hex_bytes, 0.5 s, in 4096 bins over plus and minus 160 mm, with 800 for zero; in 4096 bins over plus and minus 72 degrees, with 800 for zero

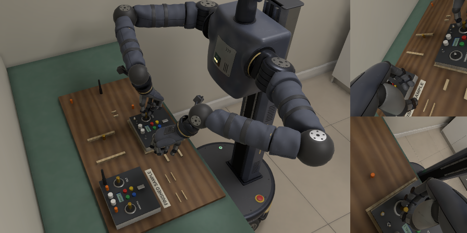R -108 946 1002, -20 95 -24, 60 31 74, 8, tips 15 33 125, 23 57 126, 7 55 126, -10 41 66, -21 39 60. L -21 880 746, 0 100 0, 98 0 -18, 23, tips 15 -28 125, 23 -66 126, 7 -66 125, -10 -40 66, -22 -39 60. Base. Camera 1018, 1 69 72, 100 -1 0

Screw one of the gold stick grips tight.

7FB7F87F97FF95FC1CFFF8088807CD7F37B27DB7FF7C97EC8017FF7BF81180F7C3800800800800800800C3F800800800800800800800800800800800800800800800800800800
